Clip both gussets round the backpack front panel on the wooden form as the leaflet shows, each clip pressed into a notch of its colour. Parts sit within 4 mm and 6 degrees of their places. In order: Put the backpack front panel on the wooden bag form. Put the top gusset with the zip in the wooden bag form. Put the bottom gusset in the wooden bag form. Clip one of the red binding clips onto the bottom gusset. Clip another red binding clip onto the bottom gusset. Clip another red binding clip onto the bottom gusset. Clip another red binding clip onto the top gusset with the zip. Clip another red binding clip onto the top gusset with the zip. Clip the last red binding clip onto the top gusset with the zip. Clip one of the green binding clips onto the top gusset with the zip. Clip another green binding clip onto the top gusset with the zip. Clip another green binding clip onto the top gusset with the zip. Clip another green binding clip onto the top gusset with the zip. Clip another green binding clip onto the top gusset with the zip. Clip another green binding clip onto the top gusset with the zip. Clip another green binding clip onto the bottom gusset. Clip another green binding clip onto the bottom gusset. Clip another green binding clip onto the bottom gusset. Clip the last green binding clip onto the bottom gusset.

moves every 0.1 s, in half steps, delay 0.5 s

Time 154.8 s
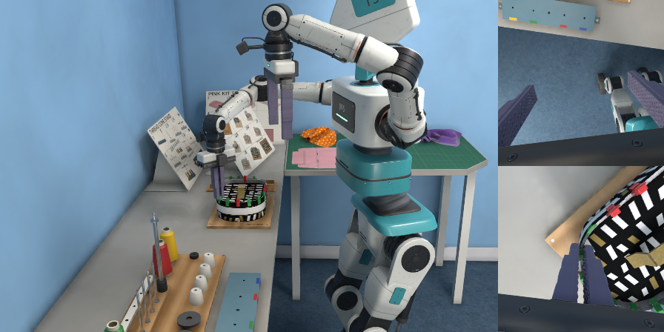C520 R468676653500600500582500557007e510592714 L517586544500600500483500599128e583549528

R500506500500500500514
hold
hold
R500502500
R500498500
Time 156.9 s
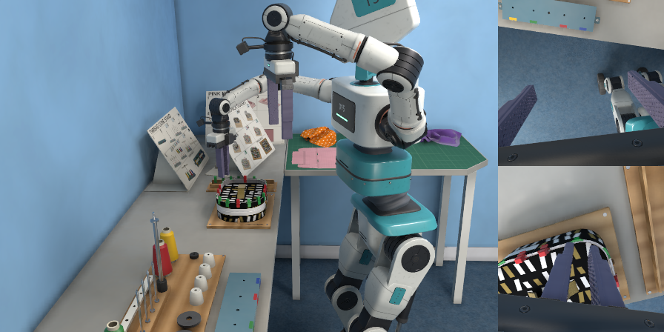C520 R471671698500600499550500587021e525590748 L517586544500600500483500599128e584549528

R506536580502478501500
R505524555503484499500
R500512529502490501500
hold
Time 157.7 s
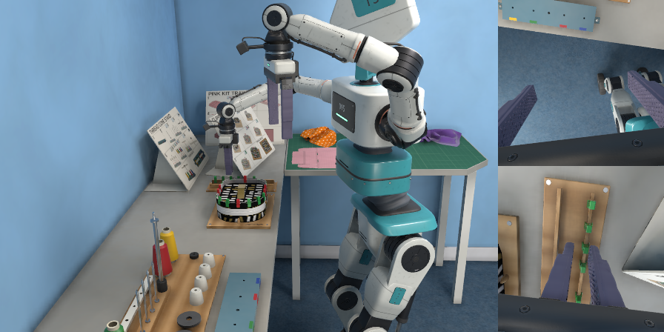C520 R474685739500600500512500599021e542597765 L517586544500600500483500599128e584549528

R501514498
R501520498
R500524500
R500520500499502497500
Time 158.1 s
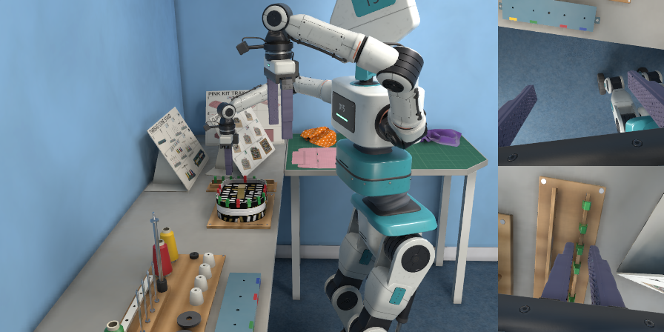C520 R474685740499600500511500599021e542597765 L517586544500600500483500599128e584549528

R500512500
R500504500500500500500
hold
hold
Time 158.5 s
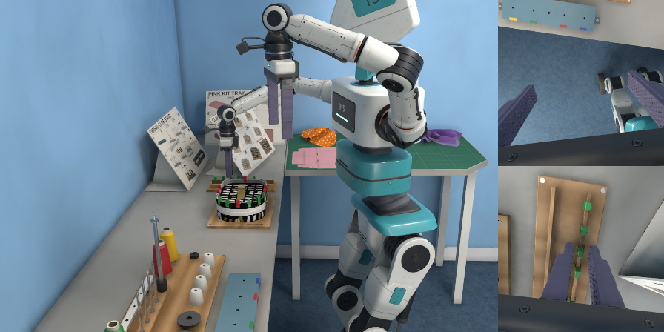C520 R474689739499600500511500599021e542598765 L517586544500600500483500599128e584549528

R500500500500500500479
hold
hold
hold
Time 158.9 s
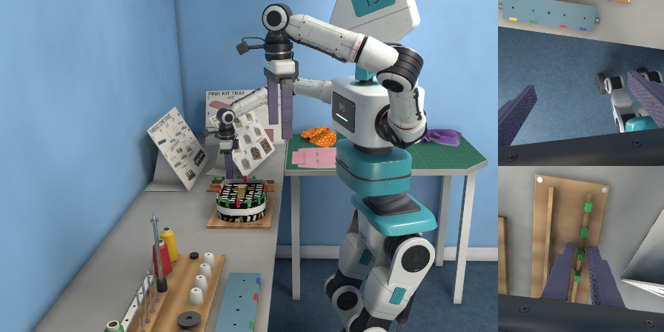C520 R474691739501600500511500599021e541599764 L517586544500600500483500599128e584549528

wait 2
R500498500
R500488500500502500500
R498474499500506500500
R499456488500516500500e505482503
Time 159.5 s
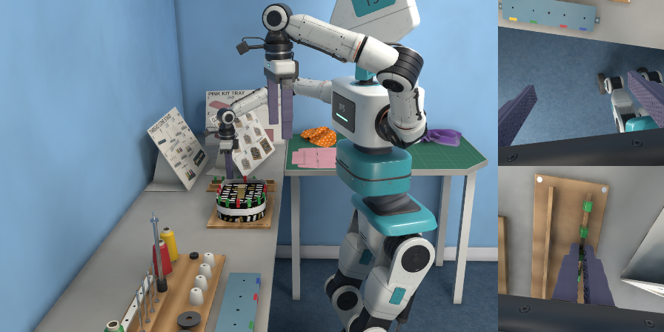C520 R474691739500600500511500599007e541599764 L517586544500600500483500599128e584549528

R497444474500526500500e499474497
R494450451500532500500
R492462432500536500500
R492466423501538498500
R493466421500538500500
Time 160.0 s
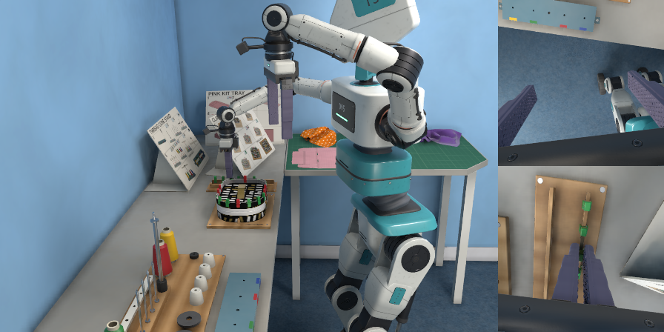C520 R474688739500600500513500599007e541598764 L517586544500600500483500599128e584549528

R491466421500538500500
R490468422498538499500
R490474422498538499500e467480462
R491478421500538500500
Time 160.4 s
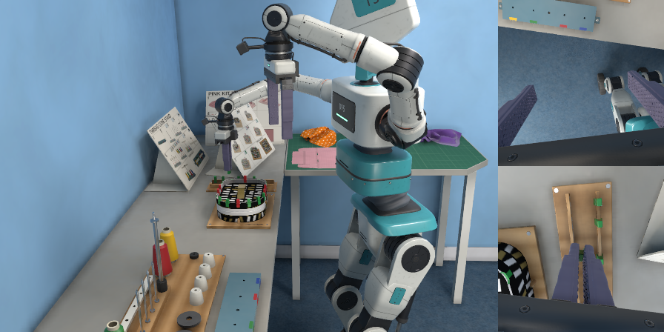C520 R473678729500600500536500593007e539594762 L517586544500600500483500599128e584549528

R490486418500538500500
R492496414497538501500
R489500415499538502500
R489500415500538500500e466488440
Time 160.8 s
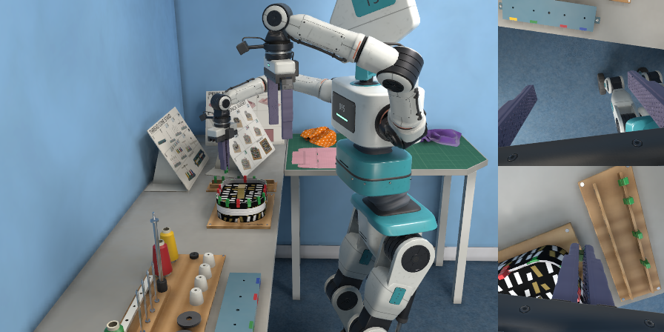C520 R471670712500600500562499578007e531591755 L517586544500600500483500599128e584549528

R490500413500538500500
R491500416499538502500
R492504419499538502500
R491508425499536502500
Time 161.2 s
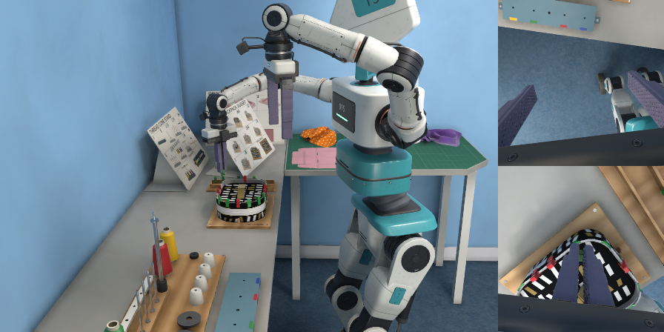C520 R469667693501600500582499557007e523588744 L517586544500600500483500599128e584549528

R493512448499530502500
R497516474497520501500
R500512491498510499500
hold
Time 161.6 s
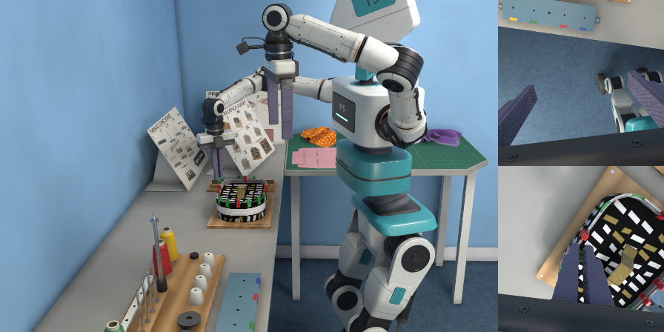C520 R467667674501600500595499530007e515586730 L517586544500600500483500599128e584549528

hold
hold
R497506501
R498514499
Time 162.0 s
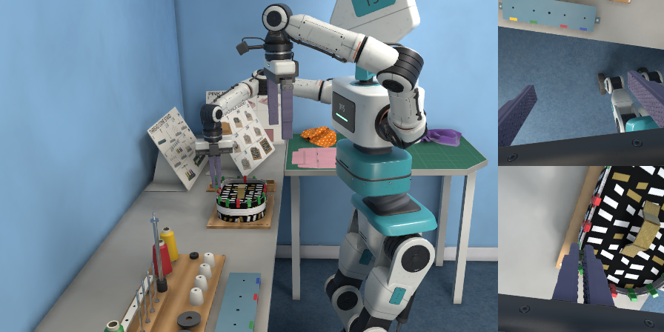C520 R466670662500600500600500508007e512588720 L517586544500600500483500599128e584549528

R499524497501500503500
R499530497e498506495
R500530500
R500524500
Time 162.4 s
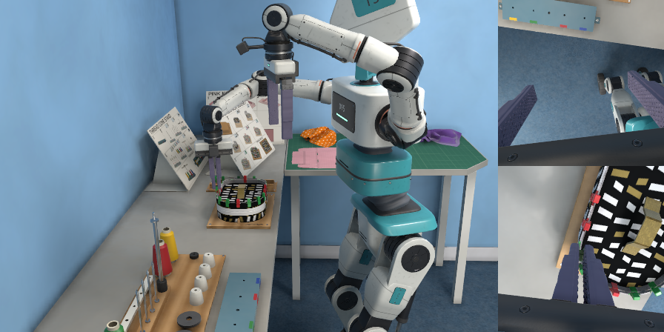C520 R466670662501600500600499507007e512588720 L517586544500600500483500599128e584549528

R499518502
R501520503
R501522503
R501518503
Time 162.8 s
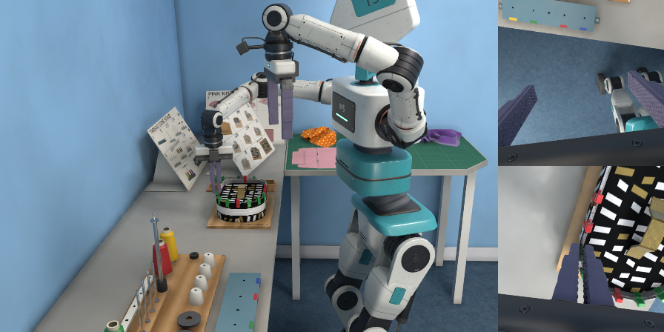C520 R466675662500600500600500507007e511590719 L517586544500600500483500599128e584549528

R501512503
R501504503
R501498503
R499492502
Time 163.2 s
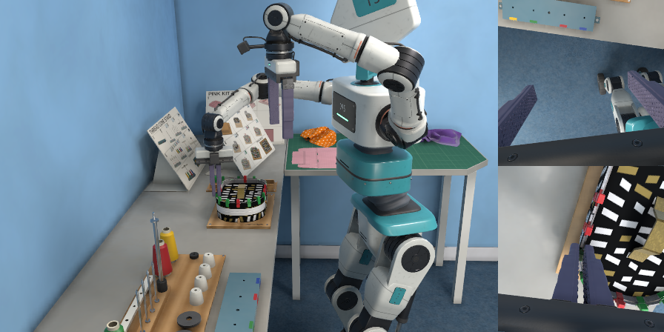C520 R465677662499600500600501507007e511591719 L517586544500600500483500599128e584549528

R500490500
hold
hold
hold
R499502502
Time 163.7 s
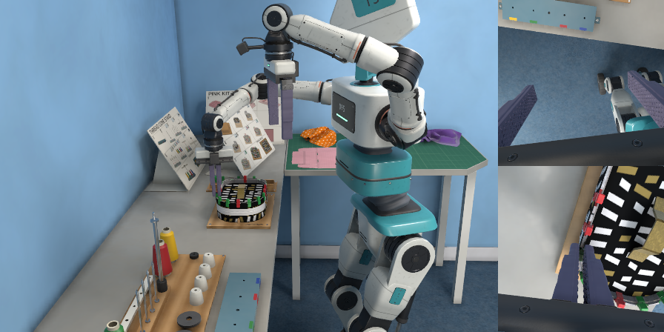C520 R466677662499600500600501507007e511591719 L517586544500600500483500599128e584549528

R499506502
R500508500
R500506500500500500514
R500504500
hold
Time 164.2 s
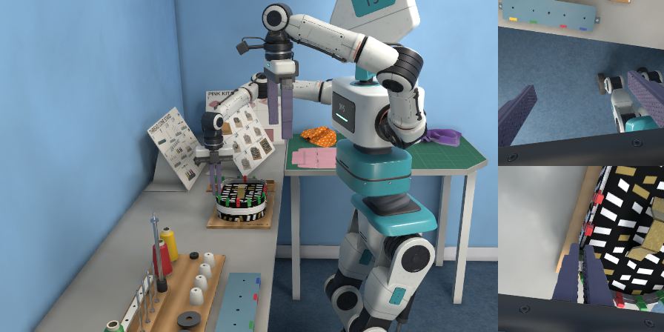C520 R466676662499600500600501506007e511590719 L517586544500600500483500599128e583549528

hold
hold
hold
R500498500
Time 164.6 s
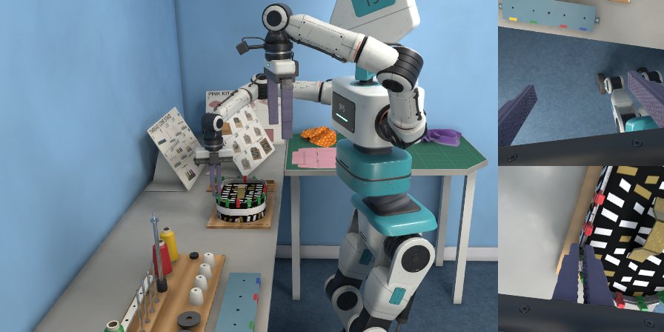C520 R466677662499600500600501506007e511591719 L517586544500600500483500599128e583549528

R500488500500498500500
R502476505500494500500
R509472522500484500500
R519474540500474500500
R526484558501466498500e523486559
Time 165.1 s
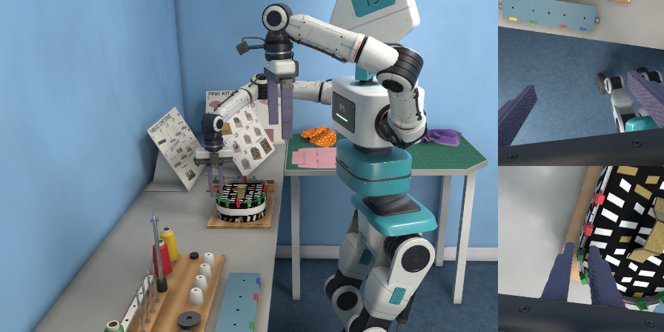C520 R466677662499600500600501506021e511591719 L517586544500600500483500599128e583549528

R530494572501462498500e529490569
R535502576501462498500e536496574
R535500576501462498500e539500571
R534500578501462498500e543502569
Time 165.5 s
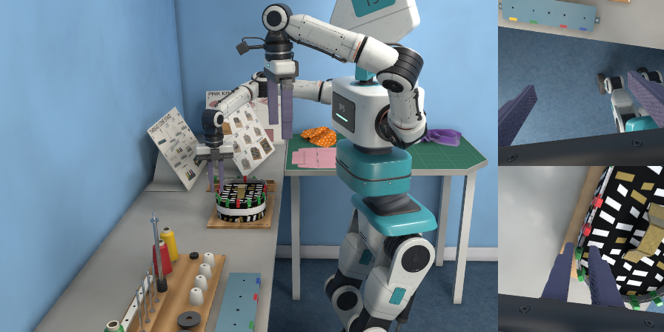C520 R466673664499600500599501513021e512589722 L517586544500600500483500599128e583549528

R535500576501462498500e545506565
R535500576501462498500e548508562
R535502576501462498500e553506560
R533506575500464500500
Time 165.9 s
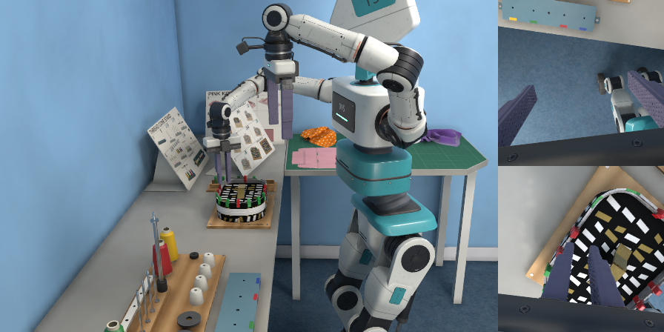C520 R473671679499600500592501540021e519587737 L517586544500600500483500599128e584549528

R533510575500464500500
R534520573501462498500
R531528570503462499500
R529534569503462499500
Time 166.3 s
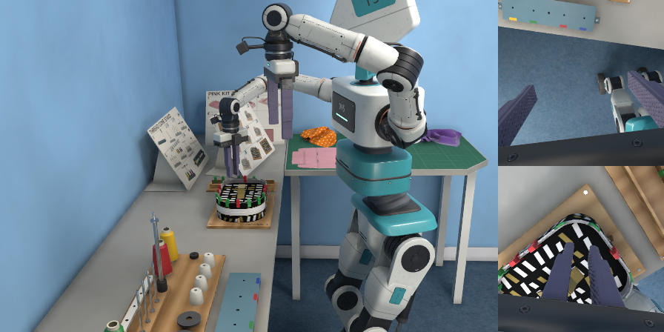C520 R481671696500600500576501565021e529588752 L517586544500600500483500599128e584549528

R529534569501462498500
R532536568500462500500
R531534565500464500500
R524526553501470498500
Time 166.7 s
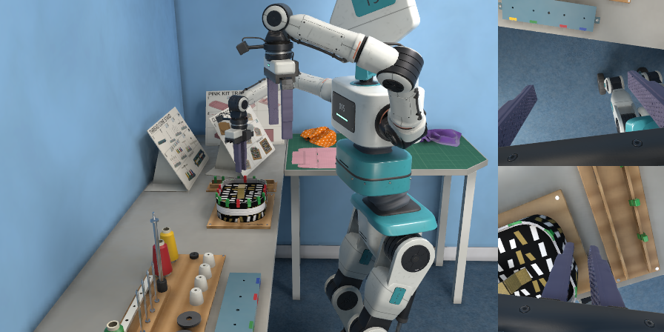C520 R488673713499600499554501584021e542592764 L517586544500600500483500599128e584549528

R516518536503480499500
R507510519502490501500
hold
hold
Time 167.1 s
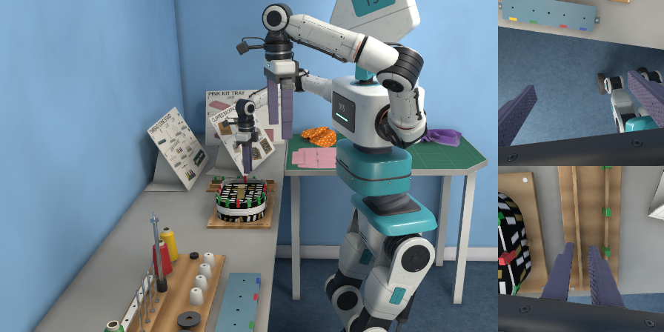C520 R495681728500600499527501596021e555597772 L517586544500600500483500599128e584549528

hold
R500506500
R500514500
R500520500
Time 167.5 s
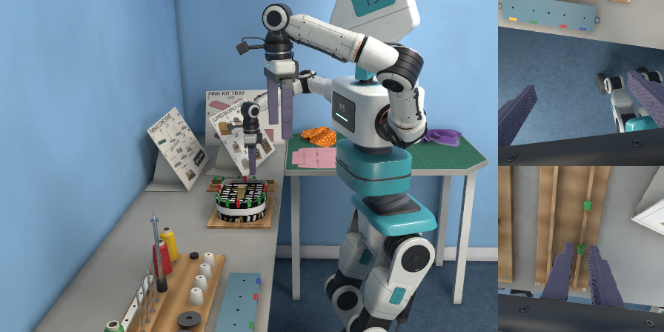C520 R499685737500600500511500599021e561599774 L517586544500600500483500599128e584549528

R500524500
R500520500
R500512500
hold
hold
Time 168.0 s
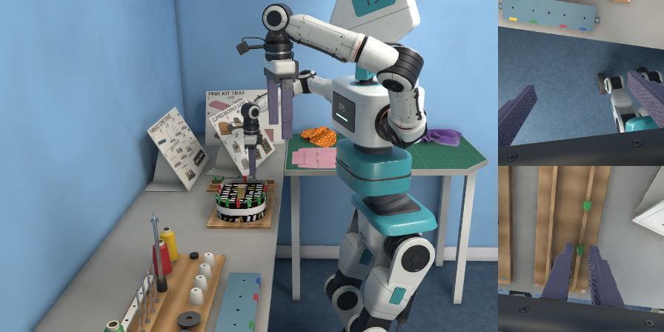C520 R499687737500600500511500599021e561599774 L517586544500600500483500599128e584549528

R500500500500500500479
hold
hold
hold
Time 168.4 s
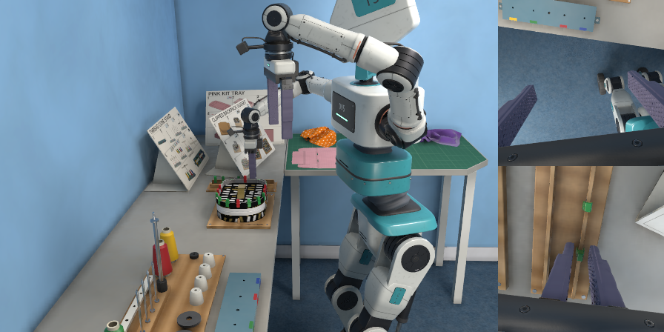C520 R499691737500600500511500599021e560599774 L517586544500600500483500599128e584549528

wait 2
R500498500
R500488500
R502476496500502500500
R503460484500506500500
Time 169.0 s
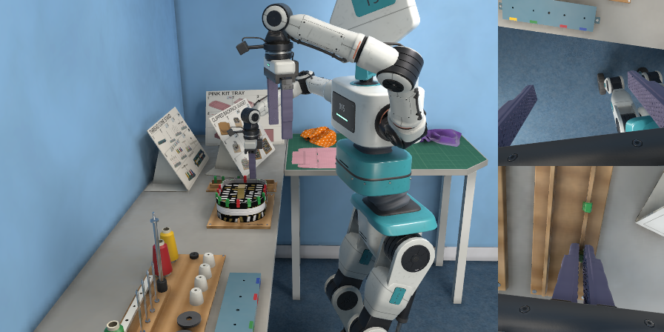C520 R499691737500600500511500599007e560599774 L517586544500600500483500599128e584549528

R504446469500512500500
R506442441500516500500
R508448417501518498500e463478485
R511452406501518498500e450474479
R511456401498518499500e445472472
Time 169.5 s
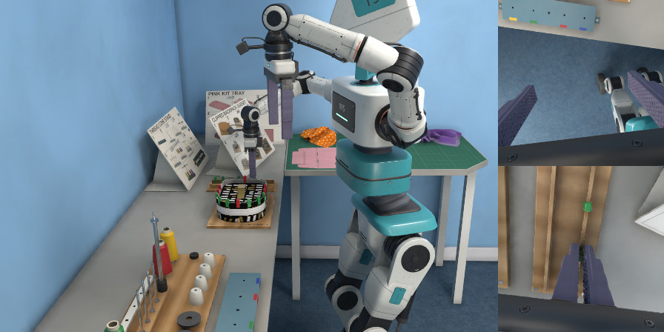C520 R499688736500600500512500599007e560599774 L517586544500600500483500599128e584549528

R510468408498520499500e443472467
R510482418498518499500
R507496443498512499500
R506506469498508499500
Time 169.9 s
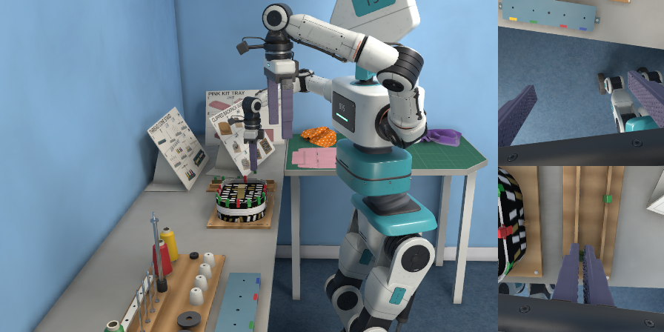C520 R500676724499600500523500597007e556597773 L517586544500600500483500599128e584549528

R501508487
hold
hold
hold
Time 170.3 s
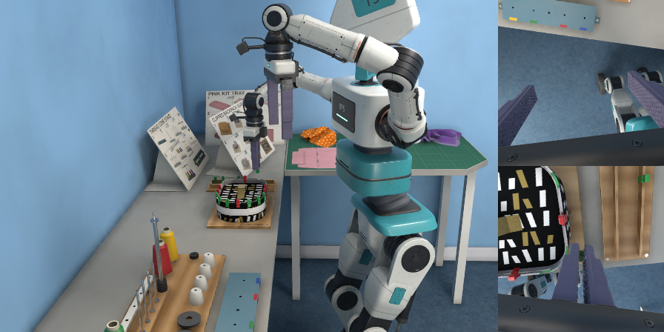C520 R503669704500600501537499593007e544591765 L517586544500600500483500599128e583549528

R499506502
R499514502
R499524502
R500528500
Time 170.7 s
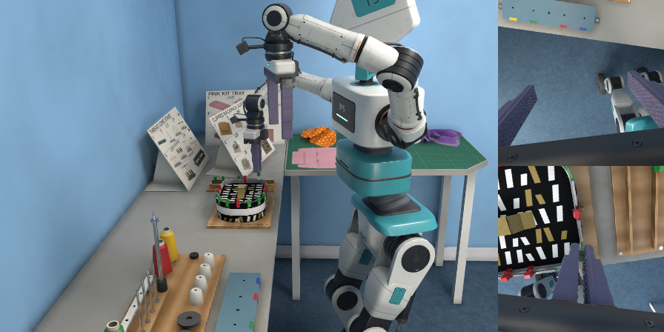C520 R503670700500600500540500592007e541590763 L517586544500600500483500599128e583549528

R500528500
R500524500
R500518500
R500518500
hold
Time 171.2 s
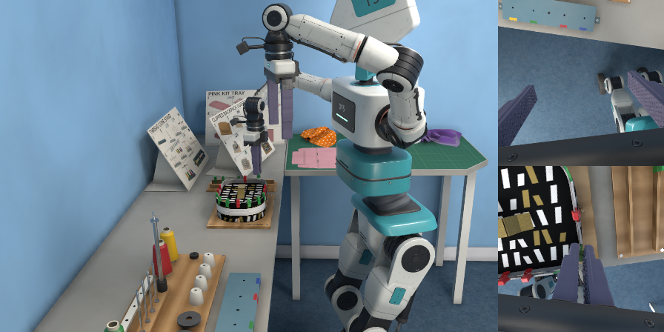C520 R503673700500600500540500592007e541591763 L517586544500600500483500599128e584549528

hold
R500512500
R500504500
R500496500
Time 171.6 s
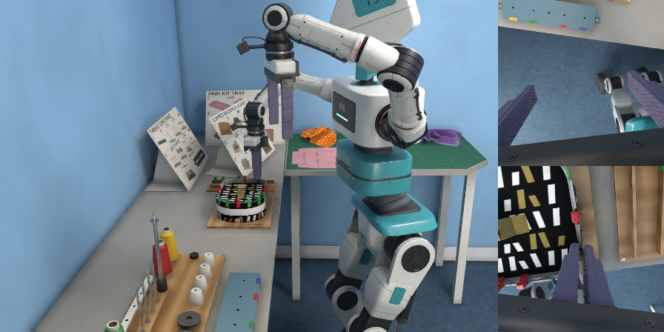C520 R503677700500600500540500592007e540592763 L517586544500600500483500599128e584549528

R500490500
R500490500
hold
hold
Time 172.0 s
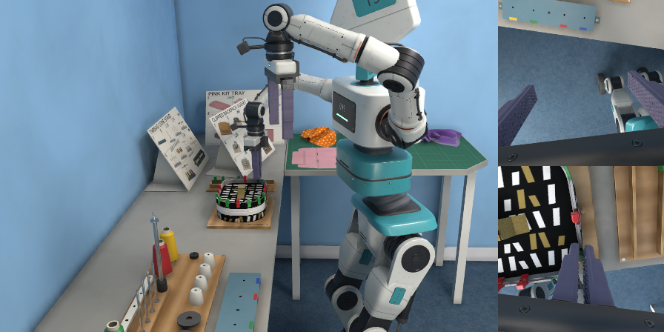C520 R503677700500600500540500592007e540593763 L517586544500600500483500599128e584549528

hold
R500502500
R500506500
R500508500
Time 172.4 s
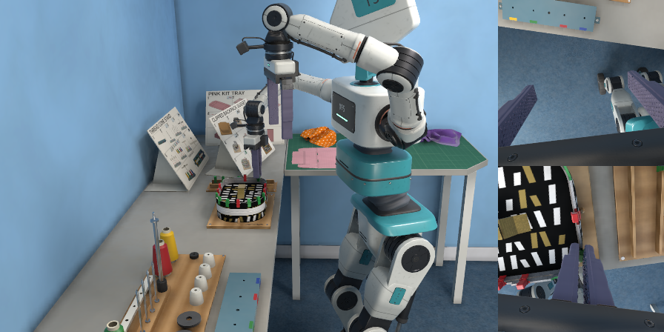C520 R503676700500600500540500592007e541592763 L517586544500600500483500599128e583549528

R500506500500500500514
R500504500
hold
hold
hold
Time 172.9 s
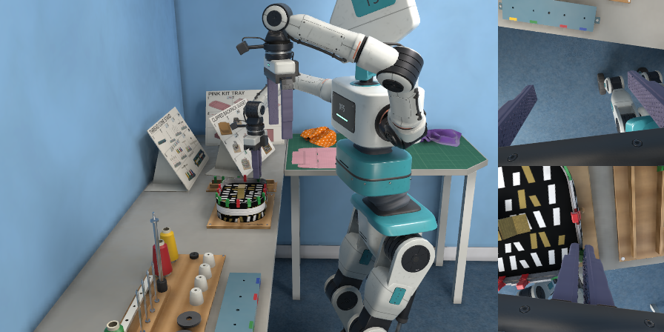C520 R503676700500600500540500592007e540592763 L517586544500600500483500599128e584549528

hold
R500498500
R499490502
R497480505499498502500
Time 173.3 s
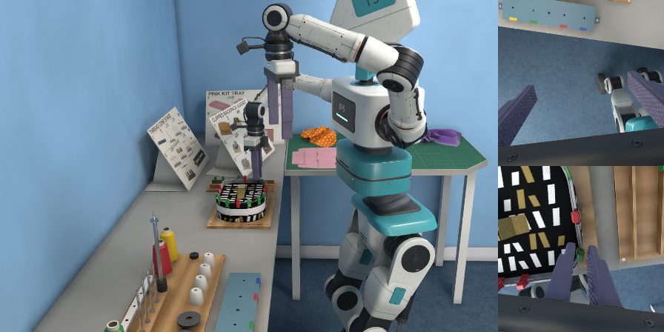C520 R503677700500600500540500592021e540593763 L517586544500600500483500599128e584549528

R488476521500494500500
R478480543500490500500
R464498567500486500500e527500517
R456518585500482500500
R453532591500480500500
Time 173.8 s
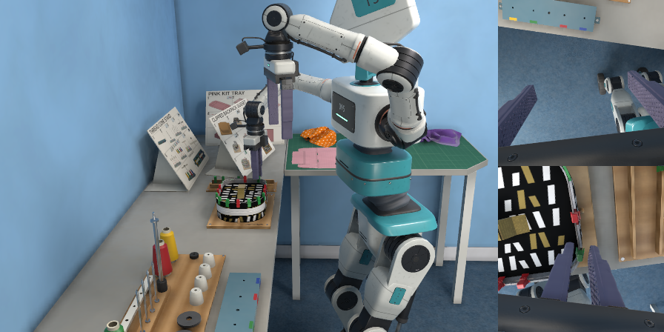C520 R503675700500600500540500592021e541593763 L517586544500600500483500599128e584549528

R454540589502480501500
R455542587502482501500
R455538581502482501500
R467528562502486501500
